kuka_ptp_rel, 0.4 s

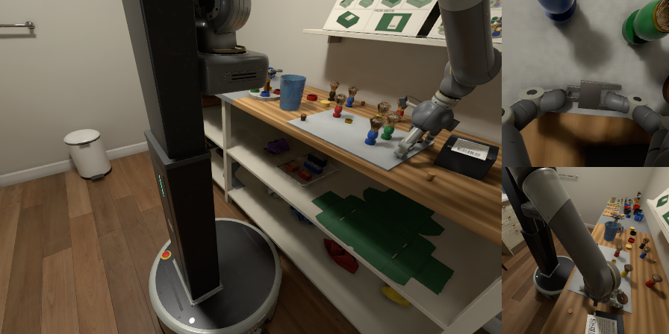R joints 57 63 28 81 -32 56 -51, 566 -329 867, 4 24 -97, 99 13 7, 45, tips 0 -35 158, 30 125 157, 0 33 160, -30 122 159. Torso joints 863. Base. Camera -251 -608 1226, 47 69 -55, 84 -55 3

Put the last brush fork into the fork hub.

PTP_REL {A1 -0.03, A2 0.21, A3 -0.06, A4 -0.14, A5 0.00, A6 -0.08, A7 -0.03}
GRIP(33.2)
SET_thumb({thumb_x 0.0, thumb_y 7.3, thumb_z -0.2})
SET_middle({middle_x 0.0, middle_y -5.1, middle_z 0.1})
SET_ring({ring_x 0.0, ring_y -0.1, ring_z 1.0})
